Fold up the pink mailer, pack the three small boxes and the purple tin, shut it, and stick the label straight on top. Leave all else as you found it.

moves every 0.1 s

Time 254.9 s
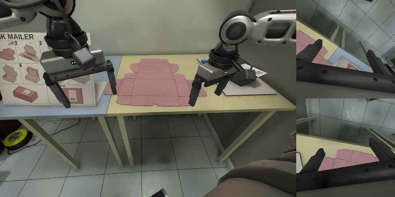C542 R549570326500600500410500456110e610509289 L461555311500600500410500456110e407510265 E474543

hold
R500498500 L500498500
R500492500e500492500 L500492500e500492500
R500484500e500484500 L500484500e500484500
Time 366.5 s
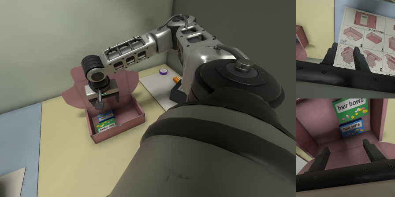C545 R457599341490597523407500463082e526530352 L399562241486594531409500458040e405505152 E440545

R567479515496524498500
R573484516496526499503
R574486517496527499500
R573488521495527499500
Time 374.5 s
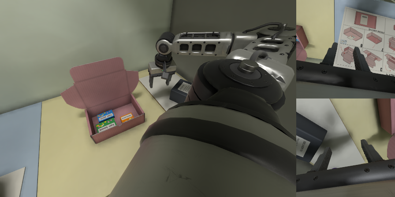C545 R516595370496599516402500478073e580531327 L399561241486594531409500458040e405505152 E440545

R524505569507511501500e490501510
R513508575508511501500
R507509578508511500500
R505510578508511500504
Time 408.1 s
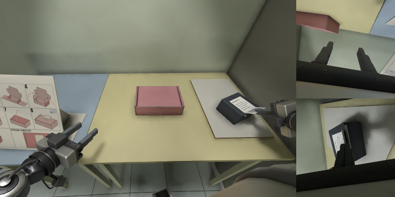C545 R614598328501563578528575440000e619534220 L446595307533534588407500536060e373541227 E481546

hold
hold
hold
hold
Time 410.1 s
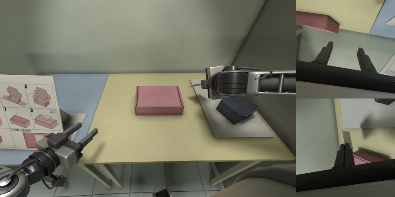C545 R563581354518560578515577437000e617528283 L445595307533534588407500536060e373541227 E481546

R434501497500508501500e439479580
R432502500500509501500e427487572
R431500507500509500500e420492559
R430500511500508500500e420497544
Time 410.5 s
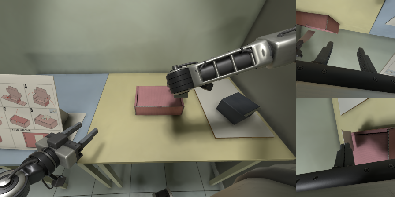C545 R532581355529560575506577436000e587521313 L446595307533535588407500536060e373540227 E481546

R435499513500507500500e425500530
R450499511500506501500
R467500507500504501500
R484501503
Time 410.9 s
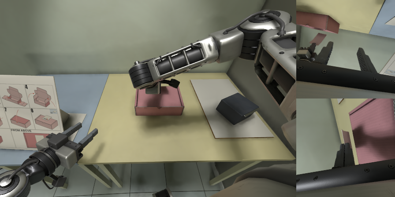C545 R513582360534560572500577436000e562523322 L446596307533534588407500536060e373541227 E481546

hold
hold
hold
hold
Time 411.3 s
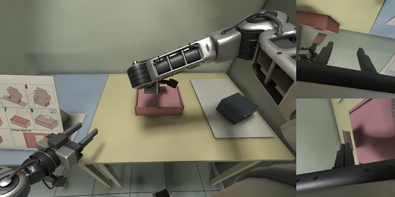C545 R512582360534560572500577436000e561523323 L446596307533534588407500536060e373541227 E481546

R501511499499500500500
R501522496498500500500
R501524490497500500500
R500520486495500500500
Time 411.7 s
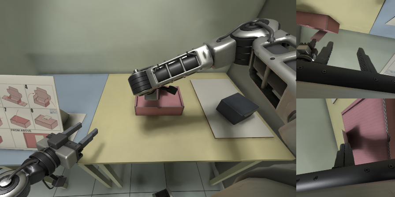C545 R513590357534563570500575433000e561527323 L446596307533535588407500536060e373541227 E481546

R500519486494500500500
R500520489495500500500
R500520492495500500500
R500518495496500500500
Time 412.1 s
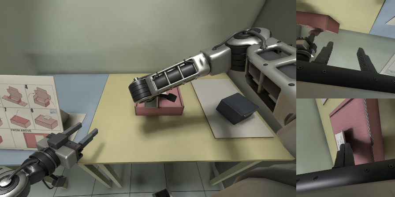C545 R513597353534567565500570428000e560531323 L446596307533534588407500536060e373541227 E481546

R500514498497500500500e497505500
R500511499497500500514e498502500
R500506500494500500500e501499500
R501502500490500500526
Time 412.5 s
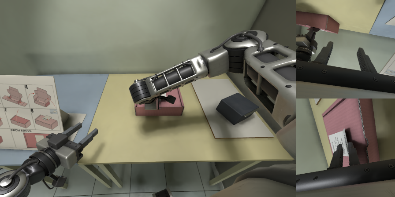C545 R513602352534573560500564423029e559533323 L446596307533534588407500536060e373541227 E481546

R502502501477499503500
R502504500464497507526
R501505500458497509500
R500506499460497509500
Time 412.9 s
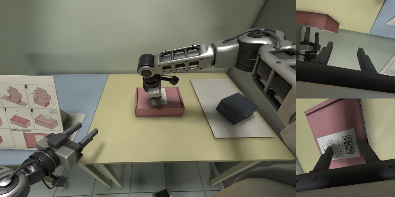C545 R513603352525596516499517402066e566531322 L446595307533534588407500536060e373541227 E481546

R499503499475497506500
hold
hold
R500500499500500500500
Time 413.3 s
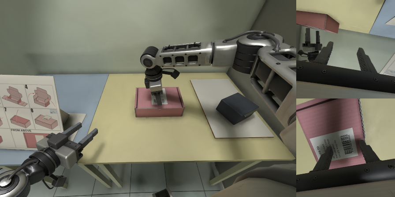C545 R513604352520598502500502400066e566533322 L446595307533534588407500536060e373541227 E481546

hold
R500501500
R500506500
R500511500
R501511500
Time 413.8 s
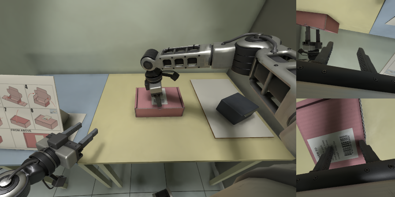C545 R513607352520598503500503400066e566534322 L446595307533534588407500536060e373541227 E481546

R500507501
R500500502
R501495506
R501494518
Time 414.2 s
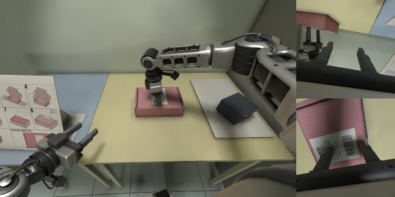C546 R513606354521598503500503400066e565534322 L446596307533535588407500536060e373541227 E481546

R500497527
R499504520
R499509507e493501501
R500508500
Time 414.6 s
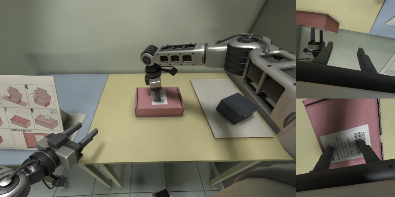C545 R513607361520598503500503400066e561535323 L446596308533534588407500536060e373541227 E481546

R501508500
hold
R501507500
R501499500
R502489499
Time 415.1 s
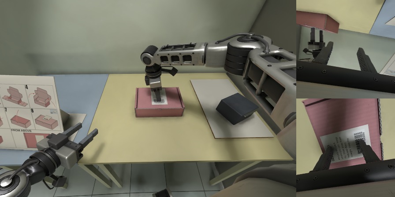C545 R513606360521598502500502400066e561535322 L446596307533535588407500536060e373541227 E481546

R506480495
R512474489
R521466484
R526459480
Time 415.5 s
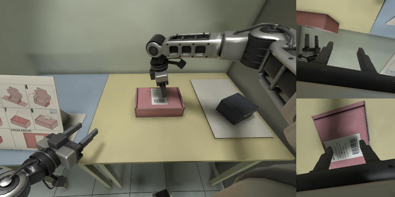C545 R520593355520598503500503400066e570529321 L446596307533534588407500536060e373541227 E481546

R523463481
R517474486e520485492
R509486493
hold
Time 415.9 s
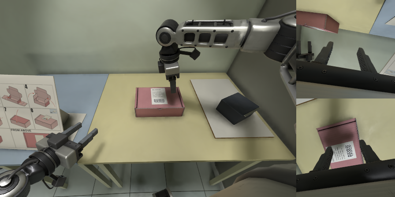C545 R526583350520598503500503400066e579523318 L446595307533534588407500536060e373541227 E481546

hold
hold
hold
hold
